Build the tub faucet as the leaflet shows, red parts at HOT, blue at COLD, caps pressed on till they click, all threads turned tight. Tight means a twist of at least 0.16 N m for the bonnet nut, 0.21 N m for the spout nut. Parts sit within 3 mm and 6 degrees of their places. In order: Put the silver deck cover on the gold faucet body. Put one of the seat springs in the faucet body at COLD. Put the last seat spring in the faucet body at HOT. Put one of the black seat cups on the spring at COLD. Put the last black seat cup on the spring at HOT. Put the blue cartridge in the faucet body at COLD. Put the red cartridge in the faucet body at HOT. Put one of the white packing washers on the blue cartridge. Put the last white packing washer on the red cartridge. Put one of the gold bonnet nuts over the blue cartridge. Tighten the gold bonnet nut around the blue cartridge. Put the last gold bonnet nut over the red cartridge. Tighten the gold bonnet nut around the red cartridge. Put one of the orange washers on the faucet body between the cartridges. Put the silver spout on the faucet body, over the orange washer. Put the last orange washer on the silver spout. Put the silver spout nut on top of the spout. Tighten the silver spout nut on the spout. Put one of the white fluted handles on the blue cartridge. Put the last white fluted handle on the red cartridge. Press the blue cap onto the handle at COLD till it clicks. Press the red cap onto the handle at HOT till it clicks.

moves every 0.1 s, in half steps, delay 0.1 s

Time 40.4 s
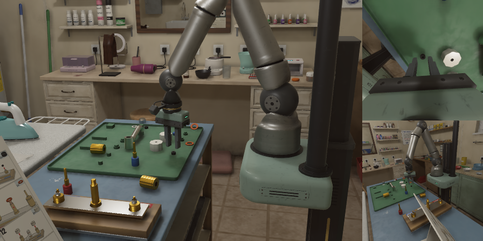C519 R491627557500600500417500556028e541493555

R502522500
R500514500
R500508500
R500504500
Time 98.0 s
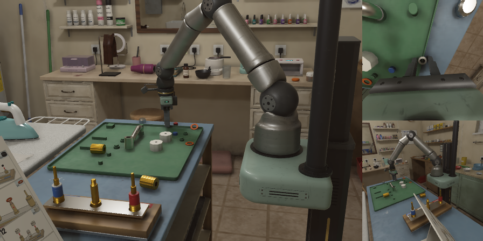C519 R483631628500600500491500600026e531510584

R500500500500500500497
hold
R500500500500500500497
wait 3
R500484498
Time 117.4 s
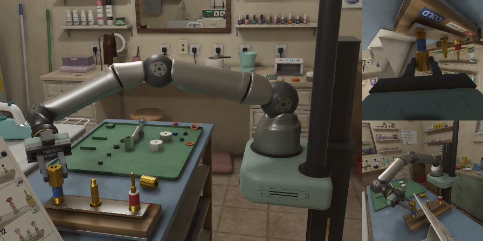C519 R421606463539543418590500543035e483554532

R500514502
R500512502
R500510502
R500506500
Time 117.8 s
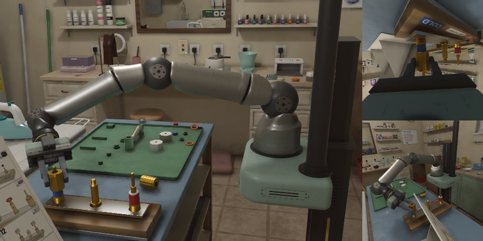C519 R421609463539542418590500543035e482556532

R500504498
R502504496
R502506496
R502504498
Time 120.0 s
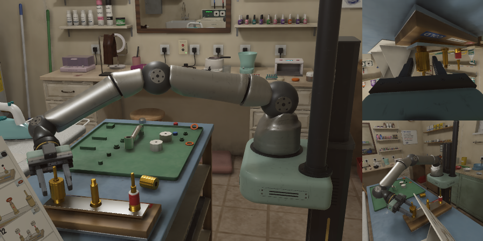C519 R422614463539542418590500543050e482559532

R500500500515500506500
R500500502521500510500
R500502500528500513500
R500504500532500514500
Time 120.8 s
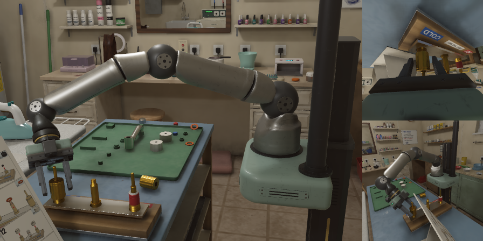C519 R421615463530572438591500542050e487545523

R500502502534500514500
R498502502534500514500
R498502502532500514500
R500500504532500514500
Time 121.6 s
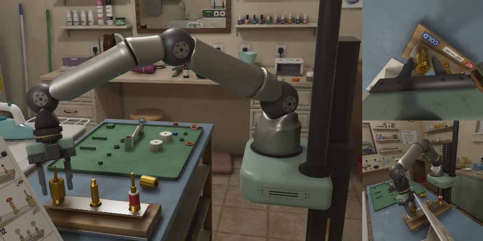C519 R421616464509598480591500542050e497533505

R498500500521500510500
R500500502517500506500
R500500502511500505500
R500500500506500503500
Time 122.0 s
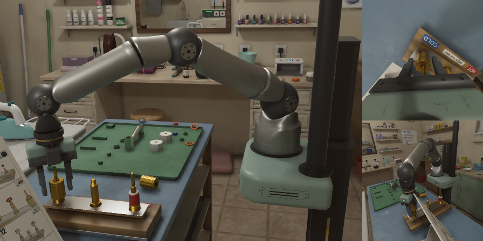C519 R421616464502600497591500542050e501533498

hold
hold
hold
R500500500500500500478
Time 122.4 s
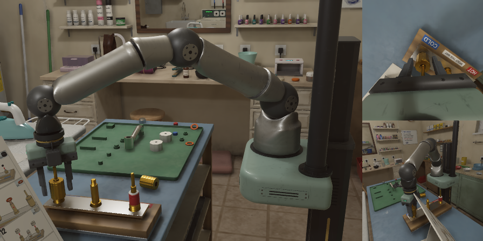C519 R421616464500600500591500542050e501533497

hold
hold
hold
R500500500500520500500
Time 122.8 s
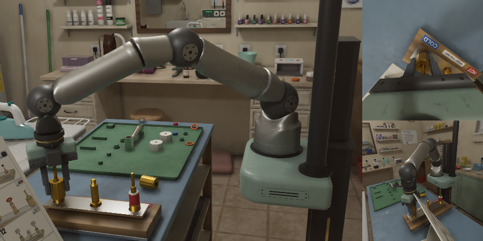C519 R421616464500600500591500542035e501533497

R500500500500556500500
R500500500500582500490
R500500500500590500500
R500500500500592500500
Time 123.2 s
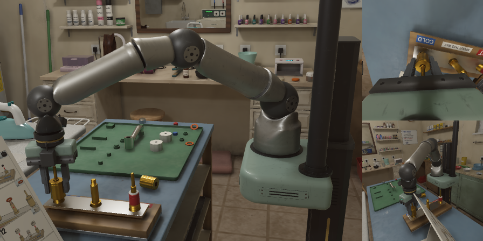C519 R421616464500600500600500498035e502533495

R500500500502592500500
R500500500502590500500
R500500500500590500500
R500500500500570500500
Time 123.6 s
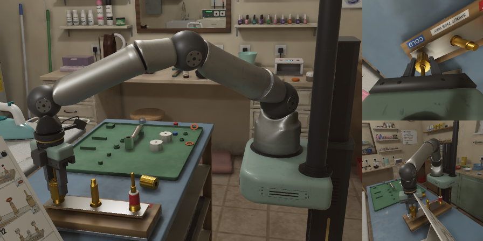C519 R421616464500600500576500435035e504534491

R500500500500534500500
hold
hold
R500500500500500500511
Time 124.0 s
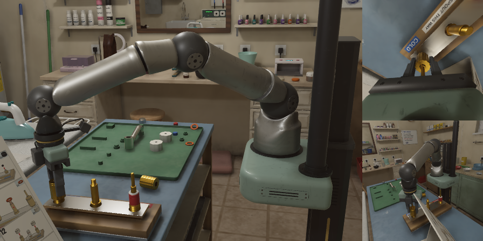C519 R421616464500600500558500419035e505535490

hold
hold
hold
R500500500500492500500
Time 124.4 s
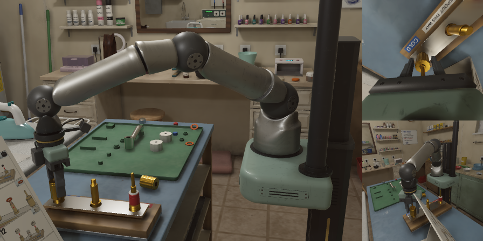C519 R421616464500600500558500418046e505535490

R500500500500454500500
R500500500500416500500
R500500500500398500500
R500500500500394500500
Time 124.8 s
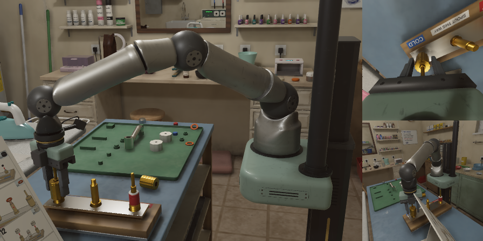C519 R421616464500600500587500450046e504534491

R500500500500394500500
R500500500500394500500
R500500500500394500500
R500500500500394500500
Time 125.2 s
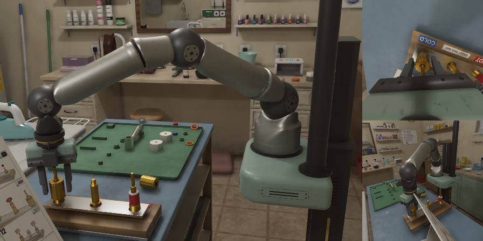C519 R421616464500600500596500529046e502533496

R500500502500396500500
R500500500500396498500
R500500500500394498500
R500500500500394500500
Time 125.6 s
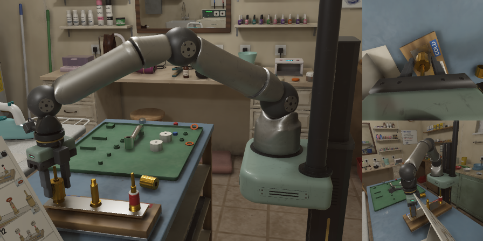C519 R421616464500600500546500589046e500532500

R500500500500394500500
R500500500500394500500
R500502500500394500500
R500500500500396500500
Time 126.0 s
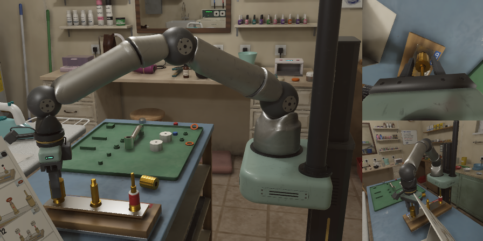C519 R421616464500600500467500594046e498533504

R500500500500394500500
R500500500500394500500
R500500500500394500500
R500500500500396500500
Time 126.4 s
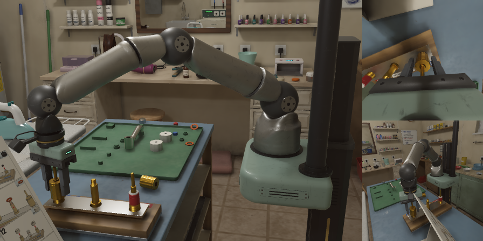C519 R421616464500600500409500542046e496533509

R500500500500396500500
R500500500500394500500
R500500500500394500500
R500500500500394500500
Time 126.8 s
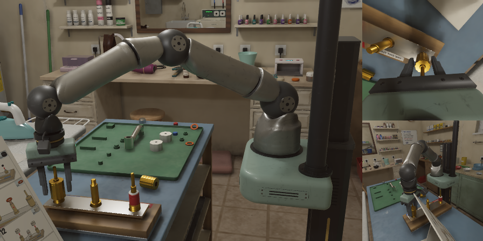C519 R421616464500600500407500463046e494535513

R500500500500394500500
R500500500500394500500
R500500500500394500500
R500500500500396500500
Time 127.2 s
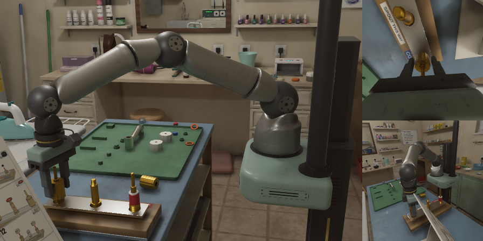C519 R421616464500600500463500407046e492537516

R500500500500396500500
R500500500500402500500
R500500500500438500500
hold
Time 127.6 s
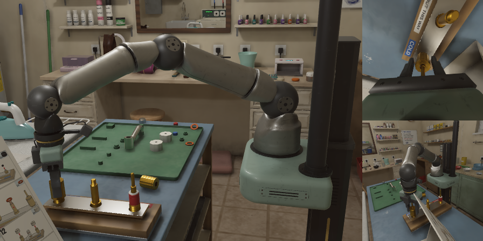C519 R421616464500600500534500406046e490539519

hold
hold
R500500500500500500482
hold
hold
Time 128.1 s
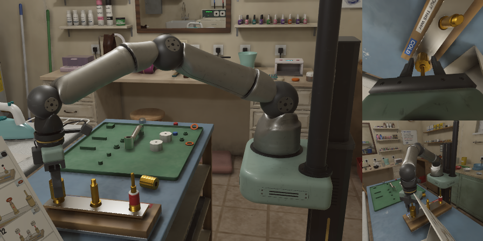C519 R421616464500600500538500407038e490539520

hold
R500500500500524500500
R500502500500566500500
R500502500500596500490
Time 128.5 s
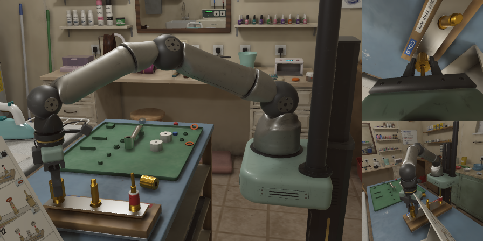C519 R421616464500600500531500405036e490539519

R500502500500606500500
R500502500500606500500
R500502500500606500500
R500502500500606500500
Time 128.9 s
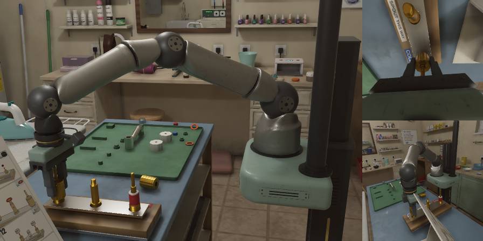C519 R421616464500600500457500410036e492537516

R500502500500606500500
R500502500500606500500
R500502500500606500500
R500502500500606500500
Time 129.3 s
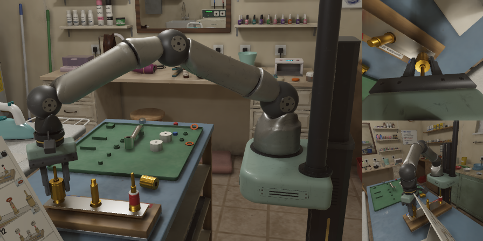C519 R421616464500600500405500469036e494535512

R500502500500606500500
R500502500500606500500
R500502500500606500500
R500502500500606500500
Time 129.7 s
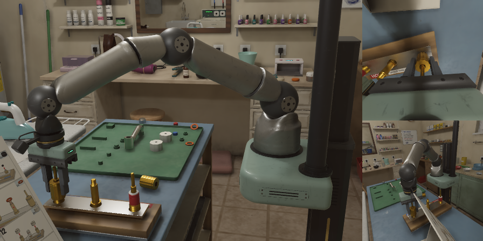C519 R421616464500600500412500547036e496533508

R500502500500604500500
R500502500500604500500
R500502500500606500500
R500502500500606500500
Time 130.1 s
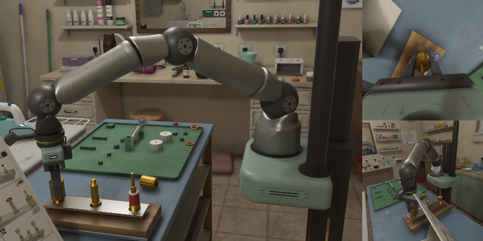C519 R421616464500600500473500596036e498533504

R500502500500606500500
R500502500500606500500
R500502500500606500500
R500502500500606500500
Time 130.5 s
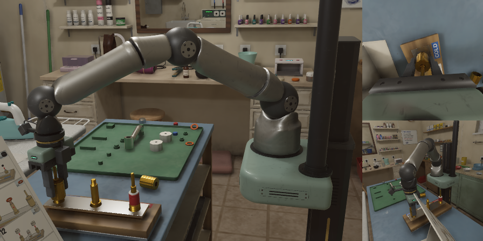C519 R421616464500600500551500586036e500533500

R500502500500606500500
R500502500500606500500
R500502500500606500500
R500502500500606500500
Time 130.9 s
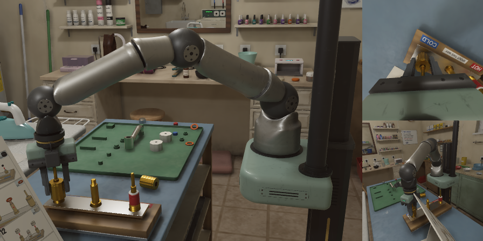C519 R421616464500600500597500523036e502533495

R500502500500606500500
R500502500500606500500
R500502500500606500500
R500502500500582500500
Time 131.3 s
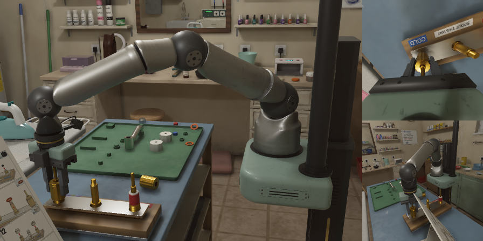C519 R421616464500600500584500446036e504534491

R500500500500540500500
hold
hold
R500500500500498500510
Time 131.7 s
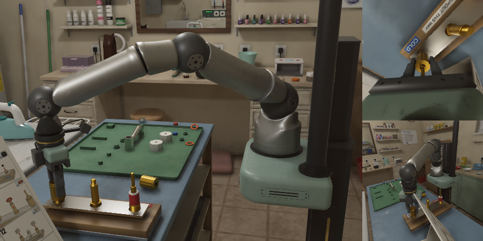C519 R421616464500600500558500418036e505535489

hold
hold
hold
R500500500500494500500
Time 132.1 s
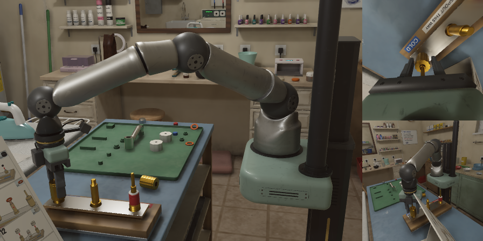C519 R421616464500600500558500419046e505535489

R500500500500456500500
R500500500500416500500
R500500500500398500500
R500500500500394500500
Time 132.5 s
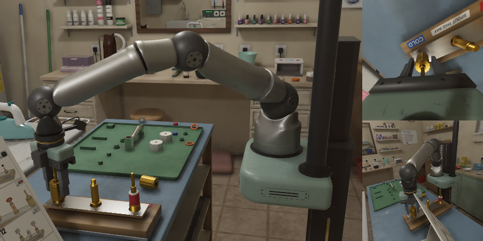C519 R421616464500600500587500450046e504534491

R500500500500394500500
R500500500500394500500
R500500500500394500500
R500500500500394500500
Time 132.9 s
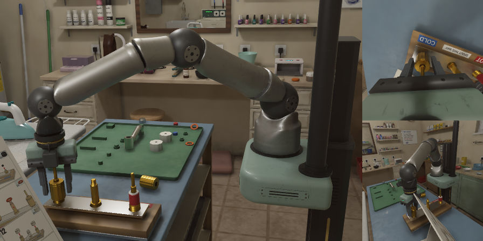C519 R421616464500600500596500528046e502533495

R500500500500394498500
R500500500500394498500
R500500500500394500500
R500500500500394500500
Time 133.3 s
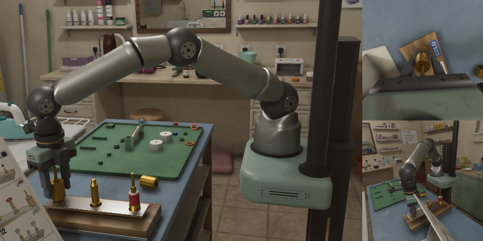C519 R421616464500600500546500589046e500533500

R500500500500394500500
R500502500500394500500
R500500500500394500500
R500500500500394500500
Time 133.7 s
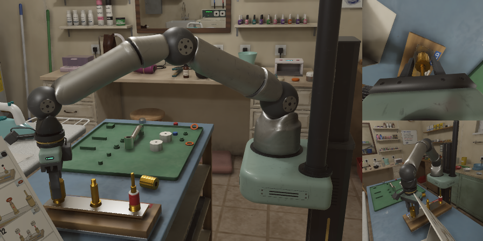C519 R421616464500600500467500594046e498533504

R500500500500394500500
R500500500500396500500
R500500500500396500500
R500500500500394500500
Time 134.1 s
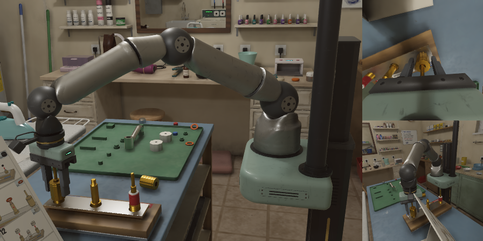C519 R421616464500600500409500542046e496533508

R500500500500394500500
R500500500500394500500
R500500500500394500500
R500500500500394500500
